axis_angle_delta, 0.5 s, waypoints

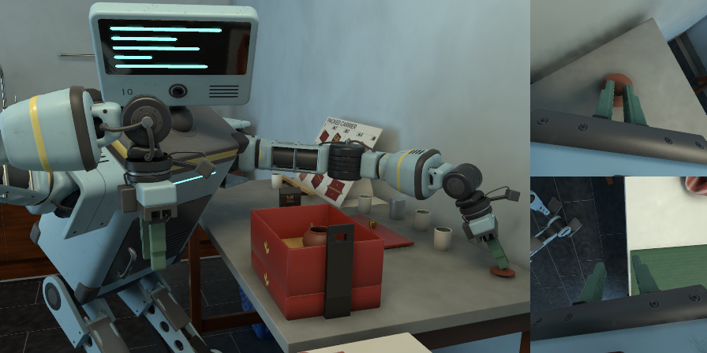R 411 -337 191, 1 0 -100, 88 -48 1, 41. L 796 381 33, 49 9 -87, 18 -98 0, 15. Base. Camera 955 -837 479, -55 81 -22, 83 56 1

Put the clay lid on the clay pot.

left position: -0.3 0.0 1.7; rotation: 0.66 -0.47 0.59 0.1; gripper: 1.2
base: 0.0 0.0 0.0
